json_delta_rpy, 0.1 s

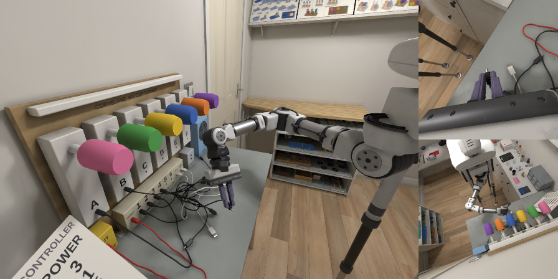R 636 148 929, -35 34 -87, 72 69 -2, 12. Base. Camera 503 604 1391, 36 -83 -43, -92 -39 -2

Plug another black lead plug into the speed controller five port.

{"arm": {"position": {"x": 6.1, "y": -3.7, "z": 4.6}, "rotation": {"roll": 0.9, "pitch": 0.4, "yaw": -6.5}, "grip": 0.00}}
